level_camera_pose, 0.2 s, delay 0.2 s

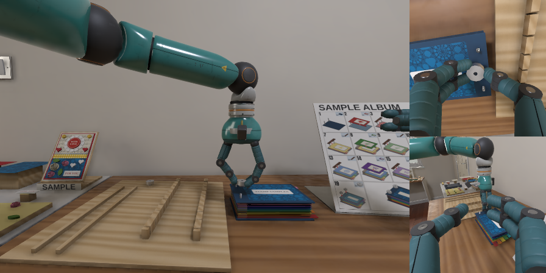R 322 -1 334, -92 0 39, 39 0 92, 26, tips 0 -22 145, 12 21 147, -12 21 146. L 85 138 465, 1 100 0, -98 1 21, 15, tips 0 15 143, 12 -16 145, -12 -17 146. Base. Head 36 4. Camera 213, 0 8 100, 100 0 0
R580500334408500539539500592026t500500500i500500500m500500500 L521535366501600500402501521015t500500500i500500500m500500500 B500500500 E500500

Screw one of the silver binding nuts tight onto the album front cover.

L520536362501600500402501521000t500481491i500515494m500518493
